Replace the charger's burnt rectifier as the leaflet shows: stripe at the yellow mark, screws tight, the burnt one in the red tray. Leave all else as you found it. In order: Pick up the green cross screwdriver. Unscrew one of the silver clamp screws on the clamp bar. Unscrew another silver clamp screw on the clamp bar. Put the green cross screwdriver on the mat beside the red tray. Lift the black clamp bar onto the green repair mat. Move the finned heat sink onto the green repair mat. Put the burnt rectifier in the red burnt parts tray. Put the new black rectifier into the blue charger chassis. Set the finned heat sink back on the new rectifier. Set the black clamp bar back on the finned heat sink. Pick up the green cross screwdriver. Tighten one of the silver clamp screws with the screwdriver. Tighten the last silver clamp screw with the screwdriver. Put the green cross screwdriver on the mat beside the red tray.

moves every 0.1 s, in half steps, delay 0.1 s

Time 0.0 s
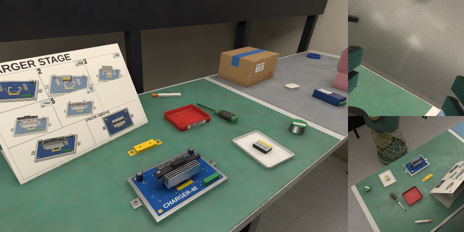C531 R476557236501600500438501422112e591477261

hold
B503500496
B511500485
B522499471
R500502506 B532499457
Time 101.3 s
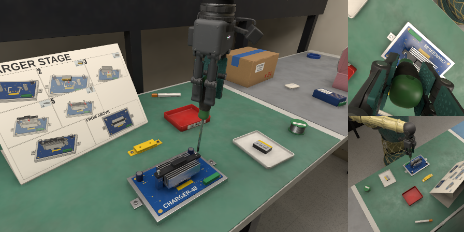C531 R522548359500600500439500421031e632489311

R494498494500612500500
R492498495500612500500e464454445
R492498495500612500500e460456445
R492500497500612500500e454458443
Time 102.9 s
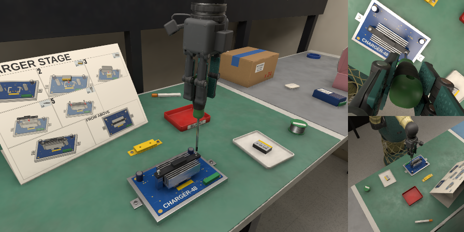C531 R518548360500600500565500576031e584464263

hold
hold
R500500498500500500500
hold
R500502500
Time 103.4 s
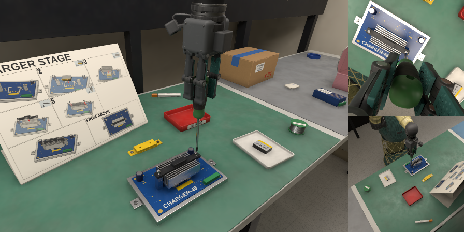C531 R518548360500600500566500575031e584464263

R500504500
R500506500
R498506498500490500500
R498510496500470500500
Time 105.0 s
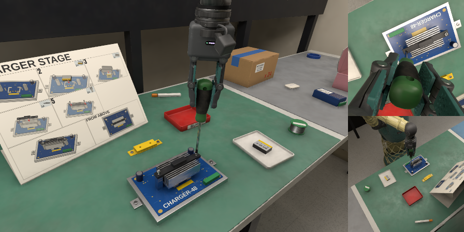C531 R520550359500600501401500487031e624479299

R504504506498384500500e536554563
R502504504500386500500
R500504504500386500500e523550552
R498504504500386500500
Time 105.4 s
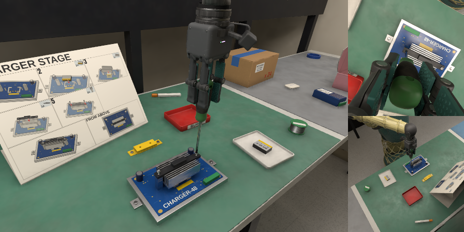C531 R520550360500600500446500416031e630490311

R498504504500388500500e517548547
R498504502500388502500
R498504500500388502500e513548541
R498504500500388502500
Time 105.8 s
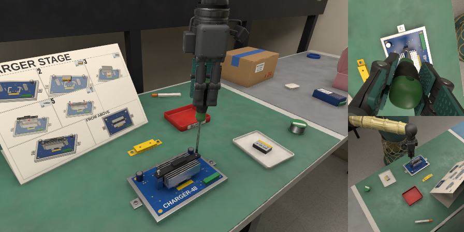C531 R520550360501600500517500401031e632497318

R498504500500388502500e510548537
R498504498498390502500
R498504498498392500500e506544532
R498504498498392500500
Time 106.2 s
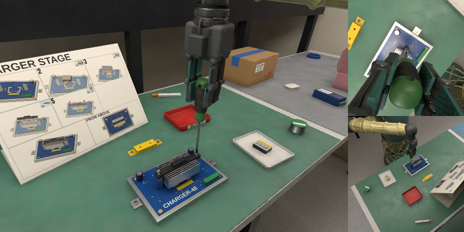C531 R519550360500600501590500456031e634508327

R498504498498394500500e502542528
R500504498498394500500
R502504498498392500500e500540526
R502504498498392500500
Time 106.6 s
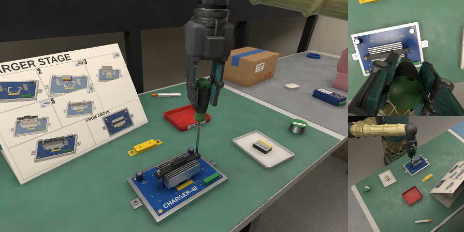C531 R519550360499600501594500534031e634516332

R500504498498392498500e496538524
R500504498498404498500
R502504498498430498500
R502504498498458498500
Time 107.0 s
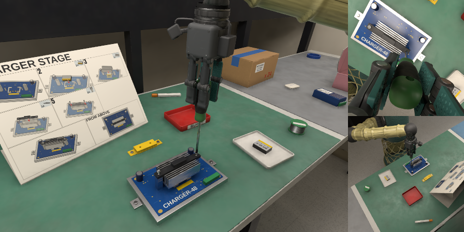C531 R519550359499600501551500586031e634522336

R502504498498482498500e495512508
hold
hold
hold
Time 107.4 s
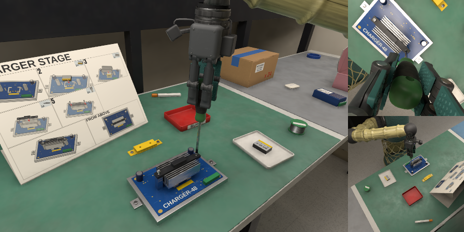C531 R519550359499600501544500590031e634523336

R500500500
R500494502498504498500
R501480516498516496500
R500472534498532496500
R498482564496554494500
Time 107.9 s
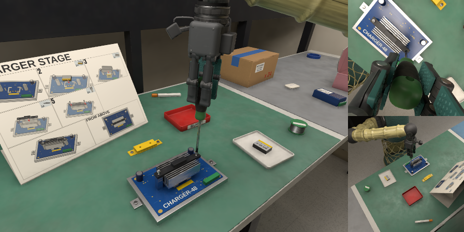C531 R519548361500600499549501587031e633522336

R498496590493574491500e455470487
R503504608491588491500e451464481
R509504613492592493500e449466483
R517504613494590496500
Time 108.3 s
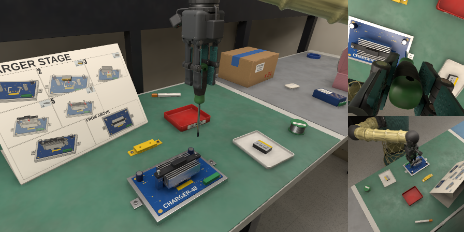C531 R520547379504600492586501551031e623516333

R523506612492590497500
R529510610492592499500
R533508606492594501500e471528516
R538506599492592503500e481532517
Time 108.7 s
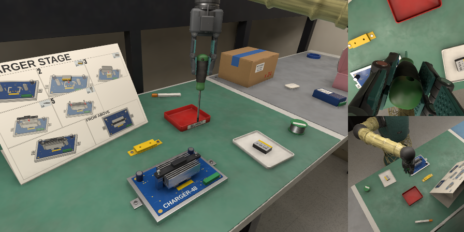C531 R524548403498599484599500485031e613516334

R542510593492592505500e493530516
R542510585493590508500
R545508579493592510500
R542506569495592510500
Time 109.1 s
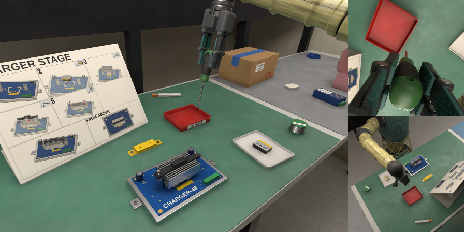C531 R534550426480597485560500420031e611523338

R538508561497592510500
R530510554499592512500e565492494
R525508548501592512500e567488488
R517510543503592512500
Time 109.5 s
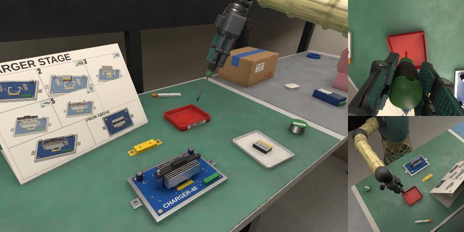C531 R542552439467595501495500400031e623522337

R505510538505590512500
R496516532505582510500
R490526525506568506500
R493546516504544504500e506492494
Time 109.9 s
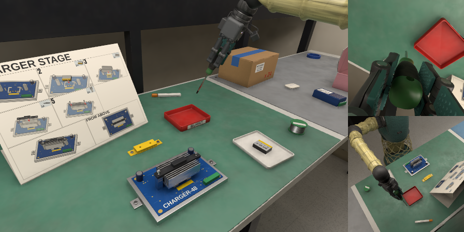C531 R543556447469592525436500423031e626515333

R496562506502520502500
R504564500
R505558492498500498500
R511544479494500494500
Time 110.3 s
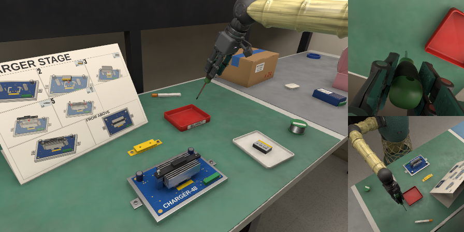C531 R543568449472591531426500433031e630517333

R522534471491500491500
R528534468489500489500
R528538470485500487500e510504501
R526542472485500487500
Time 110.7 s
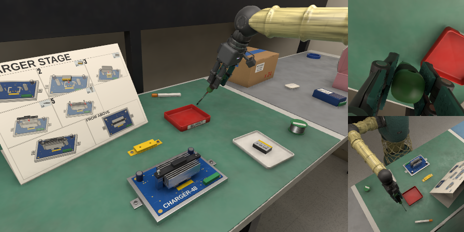C531 R548576443477594526426500433032e634516332

R522542473485500487500
R522544473485500487500
R520546473485500487500
R518550477487500487500
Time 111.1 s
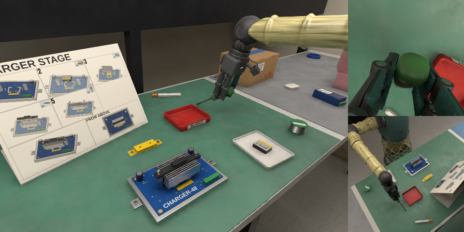C531 R553586437486598516425500433032e634518333

R515552481487500487500
R511554485485500487500e485524515
R509552489487500487500
R507546492489500489500
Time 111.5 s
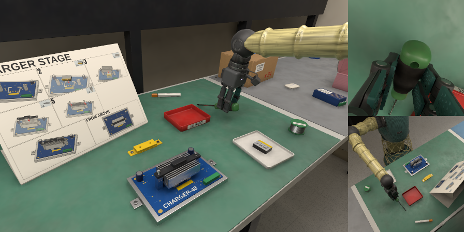C531 R556595433494600507425500433032e632520335

R504536494491500491500
R502524496492500493500
R500514498
R502506498496500496500
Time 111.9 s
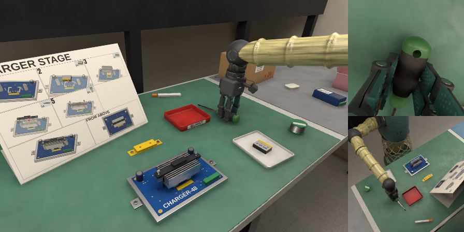C531 R557603432499600502425500433031e629523337

hold
hold
R500506498496500498521
hold
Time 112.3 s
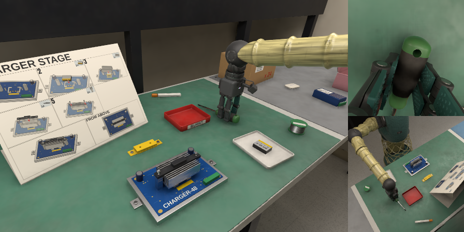C531 R557603432499600502425500433031e629523337

hold
hold
hold
R500494500
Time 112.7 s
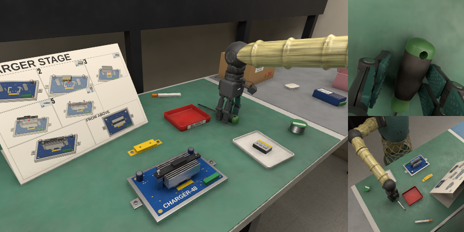C531 R557604432500600500425500433052e628524338

R500482500
R498462498
R495448492500496500500
R487442481500490500500e505480486
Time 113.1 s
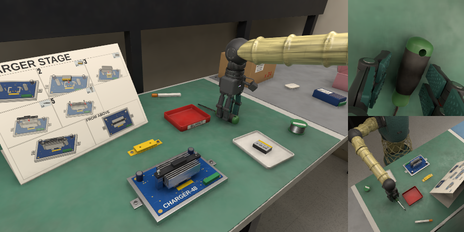C531 R557599432500600500426500433052e628521336

R475446460500480500500
R458462431500466500500
R444472408500454500500
R437480396500446500500e517470479
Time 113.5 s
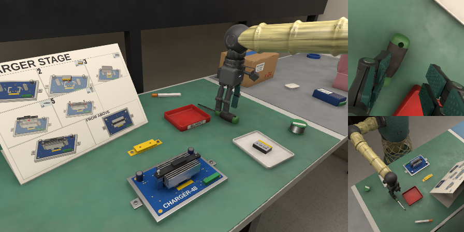C531 R550589421500600500441500420052e630514331

R433486391500444500500e513476483
R433488391498444500500e507480484
R431486389498442500500e501482486
R429486387498442500500e495484490
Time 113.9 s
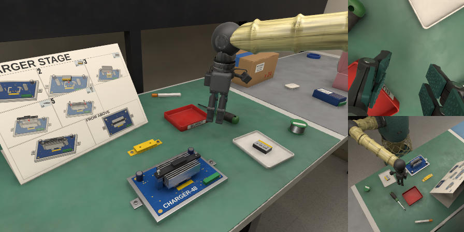C531 R536586397500600501479501402052e632509327

R431486387498442500500e491484491
R433488389498442500500e486486493
R431488389498442500500e480490495
R431488391498444500500e474492496
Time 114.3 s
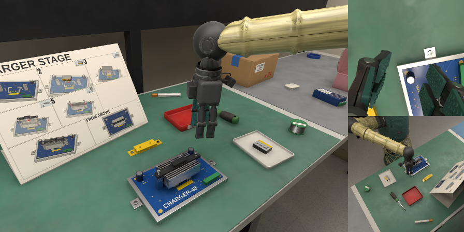C531 R523583376500600501517501402052e630506326

R438492402498450500500
R451496421498458502500
R466500446498472502500
R482502473498486502500
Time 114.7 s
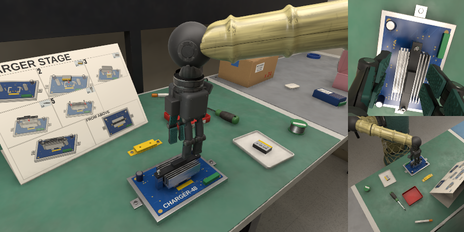C531 R510581355500600501552500415052e624503325

R493504491
R498502498500498500500
hold
hold
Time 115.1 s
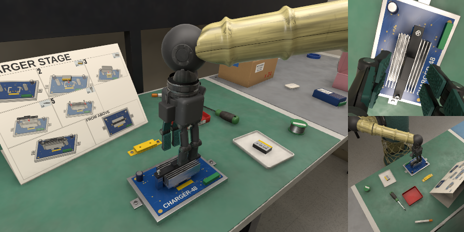C531 R508582352500600500558500419052e623503325

hold
R500502500
R500506500
R500516500
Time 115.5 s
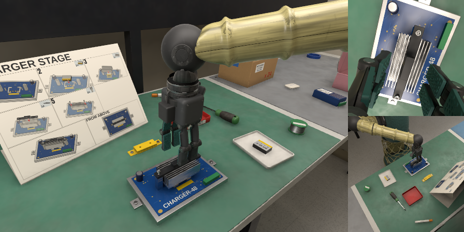C531 R507582352500600500558500419052e623503325

R500524500e501514510
R500528498
R500526500
R500516500
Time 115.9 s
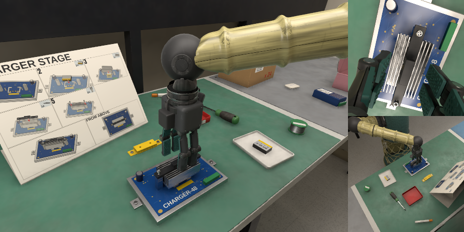C531 R508587352500600500558500419052e623506326

R500508498
hold
R500500500
R498500500
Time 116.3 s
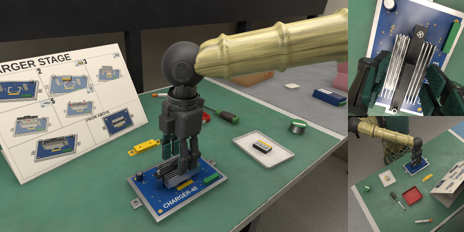C531 R508589352500600500558500419052e623506327

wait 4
R500498498
hold
hold
hold
R500500500500500500460
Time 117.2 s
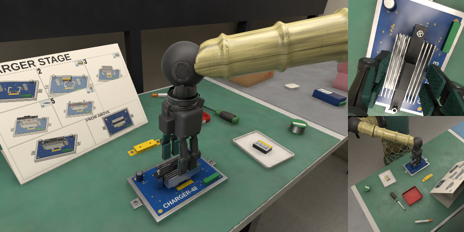C531 R508589351500600500558500419052e623506327

R500500500500500500460
R500500500500500500460
R498500500500500500471
hold
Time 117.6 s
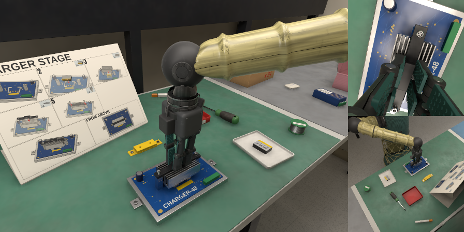C531 R508589351500600500558500419014e623506327

hold
R500498500
R500496500
R500490498
R500476498
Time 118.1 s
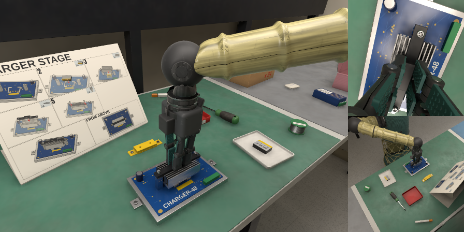C531 R508588351500600500558500419013e623506326

R500460500
R502448506
R507448516e506494494
R515468541
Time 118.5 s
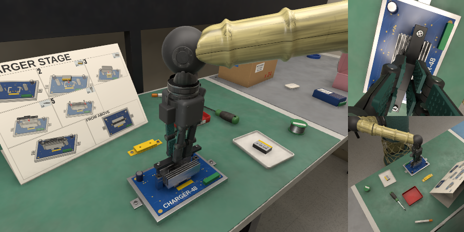C531 R508581352500600500558500419013e623503324

R526492566
R534512586
R539524601e514536525
R539528605e512540529
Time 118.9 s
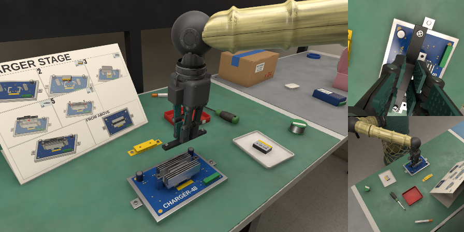C531 R514579368500600500558500419013e627509328

R539532605e508540527
R538534595e505536522
R533538580e501534520
R520548555e501530518
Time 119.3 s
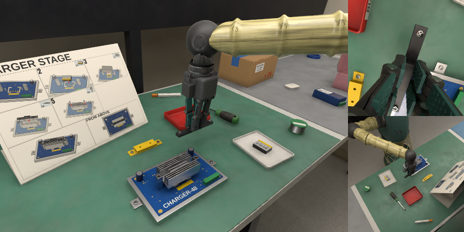C531 R522585387500600499558499419013e628515332

R510558531e501528516
R503558512e501522514
R502552502e501518510
R500538498e501514508
